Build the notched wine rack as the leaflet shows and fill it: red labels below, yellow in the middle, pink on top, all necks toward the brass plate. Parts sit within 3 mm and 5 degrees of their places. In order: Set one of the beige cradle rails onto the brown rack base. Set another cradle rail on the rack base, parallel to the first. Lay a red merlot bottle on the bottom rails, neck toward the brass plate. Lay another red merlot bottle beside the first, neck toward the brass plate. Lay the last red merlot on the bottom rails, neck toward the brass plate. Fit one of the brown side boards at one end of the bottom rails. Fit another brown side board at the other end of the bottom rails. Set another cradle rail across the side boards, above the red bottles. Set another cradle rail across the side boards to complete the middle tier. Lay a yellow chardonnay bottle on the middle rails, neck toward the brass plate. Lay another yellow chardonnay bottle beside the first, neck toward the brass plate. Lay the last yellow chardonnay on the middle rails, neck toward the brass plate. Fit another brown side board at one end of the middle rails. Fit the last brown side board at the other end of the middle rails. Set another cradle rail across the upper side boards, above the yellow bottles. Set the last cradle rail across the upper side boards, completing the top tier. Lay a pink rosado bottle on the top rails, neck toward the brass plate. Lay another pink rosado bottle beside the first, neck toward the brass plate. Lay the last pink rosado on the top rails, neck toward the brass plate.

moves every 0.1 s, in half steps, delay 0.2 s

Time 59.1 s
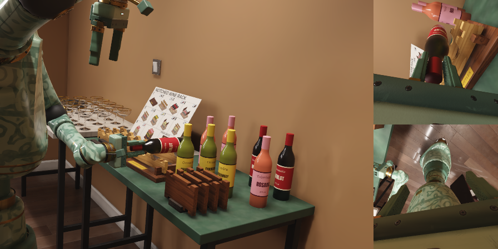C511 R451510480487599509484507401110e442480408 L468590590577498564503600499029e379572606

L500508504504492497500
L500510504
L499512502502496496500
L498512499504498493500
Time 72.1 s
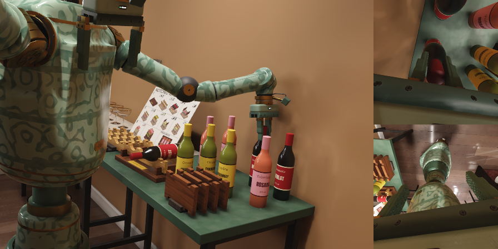C511 R462510440493599514437507423110e419479382 L577574592512598485424499435029e501534586

L500488500
L500470500
L501438498501500498500
L500414500
L500400500
L501404503
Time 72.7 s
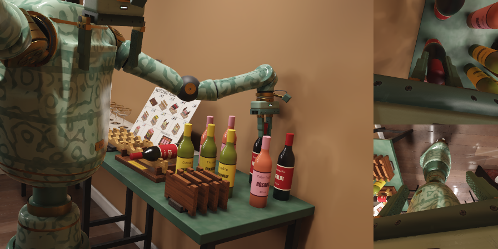C511 R462510441493599514437506423110e419479382 L578567592511598485424499435029e503530584

L502424501
L500450500
L500472500
hold
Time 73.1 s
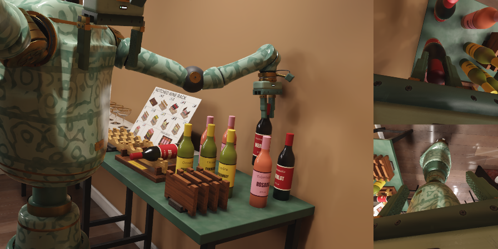C511 R462510441493599514437506423110e419479382 L578551592512598485424499435029e506522582

L497494501
hold
hold
hold
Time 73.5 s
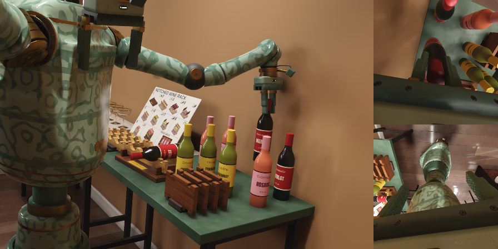C511 R462510441493599514437506423110e419479382 L578549592512598485424500435029e506522582

hold
L499490497
L501482494503498499500
L502470487504494496500
L503460481505492494500
L503448475508490493500
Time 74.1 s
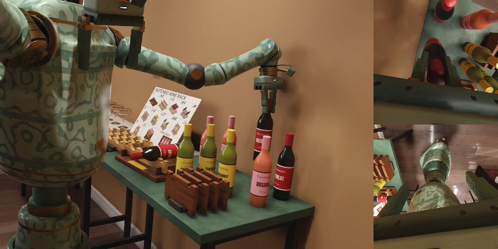C511 R462510441493599514437506423110e419479382 L578548592512598487425500434029e507521580

L506436470512488490500
L507422463512484488500e503476466
L507414459513484487500e504468464
L508408457515484487500
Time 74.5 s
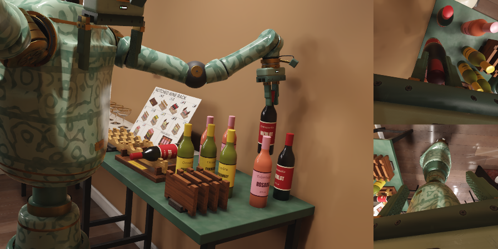C511 R462510441493599514437506423110e419479382 L579537586519598494431509429029e508518573

L507410459515482487500
L506418461514484489500
L503430466513486491500
L502442474511488492500
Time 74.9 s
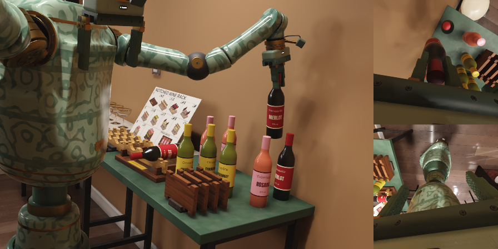C511 R462510440493599514437506423110e419479382 L581520577526596507442522422029e508508566

L501452480508492493500
L502466487504496496500
L500478491504496497500
L497488496504498497500
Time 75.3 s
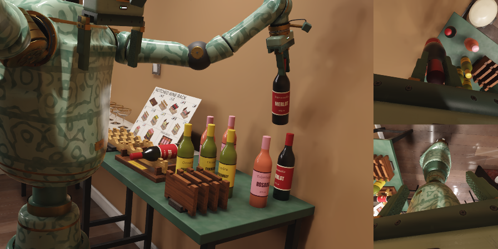C511 R462510440493599514437506423110e419479382 L582510572530594515448529420029e508501563

hold
hold
hold
L498494499503500499500
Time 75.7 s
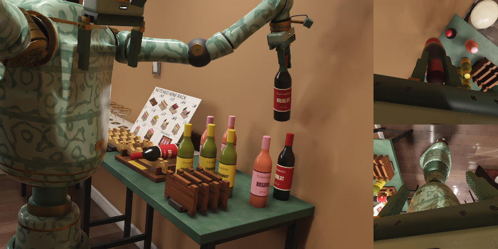C511 R462510440493599514437506423110e419479382 L582508571530594517450531419029e508501562

B499499503
B495494512
B489488524
B483481537
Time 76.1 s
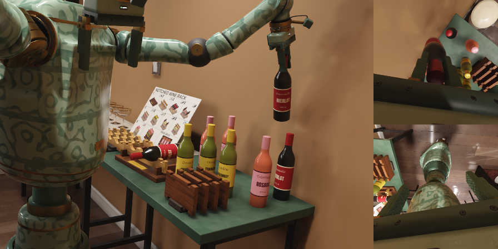C511 R463510441492599514438506422110e419479382 L581509573530594517451531419029e507501563

B478475549
B474470558
B472467565
B470464569
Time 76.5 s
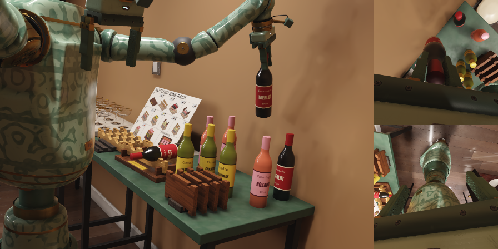C511 R462510441491599513448506415110e427479377 L562508587527594521462531413029e490501568

B470463570
B470464568
B472467565
B474470558
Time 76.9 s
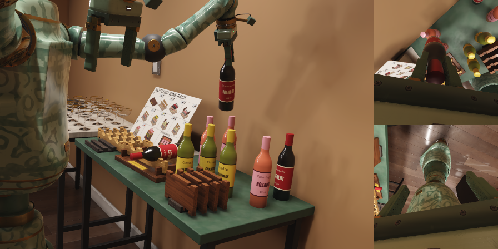C511 R462510440488599511466506406110e441479371 L531508604523594526480531407029e464501570

B478475549
B483481538
B489487526
B495494512
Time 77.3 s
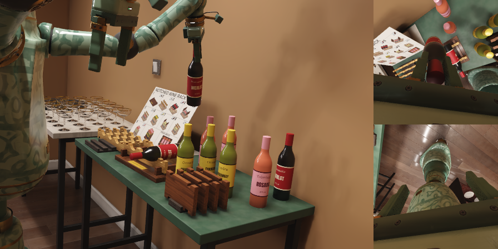C511 R461510440487599509481507402110e451479368 L506508612519594529494531405029e445501569

hold
hold
L497494501
hold
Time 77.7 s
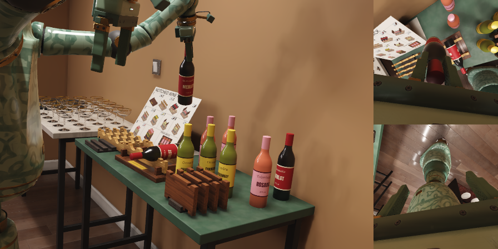C511 R462510440487599509483506402110e453479368 L503509613518594530496531405029e443501569

hold
hold
hold
L496496498504500500500
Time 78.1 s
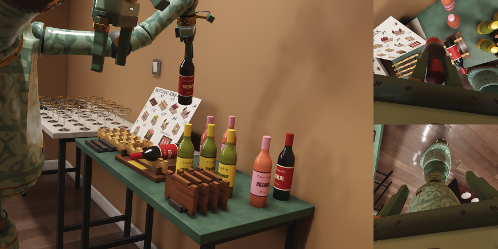C511 R462510440487599509483506402110e453479368 L503508613518594530496531405029e442501569

L492498498507500499500
L489502499512502499500
L485504499515502501500
L480510499520502501500
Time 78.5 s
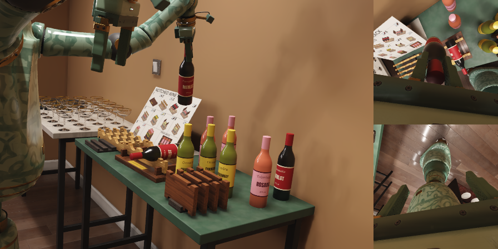C511 R462510440487599509483506402110e453479368 L502509613519592533495535406029e443504568

L477512497525504499500e496568480
L474518498530506497500e490582479
L470520498535506497500e483588485
L467522499538504496500
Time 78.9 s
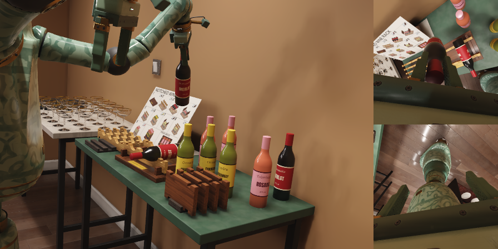C511 R462510440487599509483506402110e453479368 L498513613521586547493549413030e442518564

L464522500536504495500
L465522498536506495500
L465522498536506495500
L468522497536506495500
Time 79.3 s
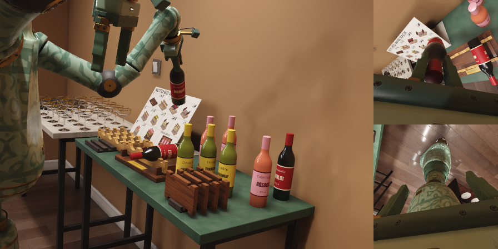C511 R462510440487599509483506402110e453479368 L491518613526570567493570429029e434537566

L467520499537506494500
L465520498538506492500
L465522498536504491500
L466522497536504491500
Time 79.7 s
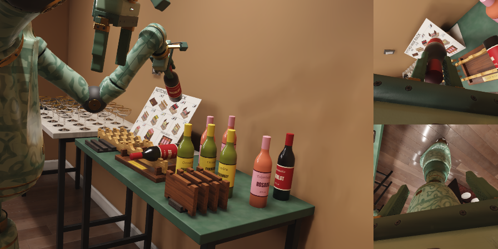C511 R462510440487599509483507402110e453479368 L484523613532549581494586450030e420551575

L466520497536506491500
L467520495537508489500
L464520496537506489500
L464520496537506489500
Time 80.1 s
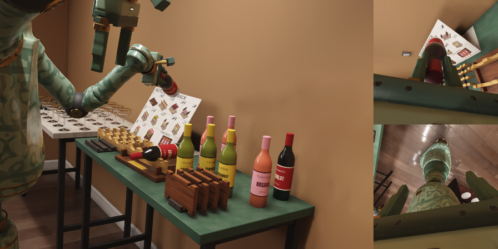C511 R462510440487599509483507402110e453479368 L478528612539526588498596473030e402557585

L465520494535508488500
L468528493530510488500e426486546
L468538493528512489500
L469550491522516491500
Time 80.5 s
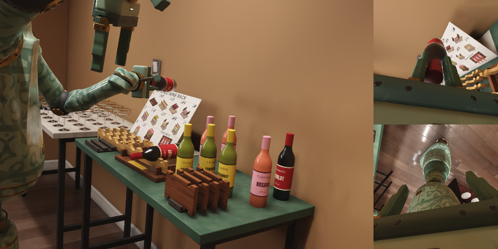C511 R462510440487599509483507402110e453479368 L471534611546502589505600495030e386556595

L469560491517520493500
L471572490511524496500
L471582490507526499500
L472592488504528502500e449472522
